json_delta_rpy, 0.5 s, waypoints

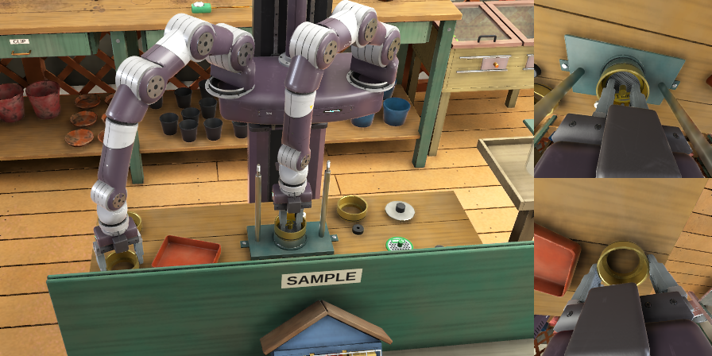R 369 -490 28, 0 0 -100, 35 -94 0, 82. L 305 -54 62, 0 0 -100, 1 -100 0, 29. Base. Camera 1502 -272 1168, -78 10 -62, 11 99 2

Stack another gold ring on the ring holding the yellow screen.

{"right": {"position": {"x": 1.1, "y": 25.0, "z": 55.9}, "rotation": {"roll": 0.0, "pitch": -0.1, "yaw": -1.0}, "grip": 0.78}, "left": {"position": {"x": 22.9, "y": 2.2, "z": 40.6}, "rotation": {"roll": 0.0, "pitch": 0.0, "yaw": 0.5}, "grip": 0.74}, "base": {"forward": -0.2, "left": 0.1, "turn_left": 0.0}}
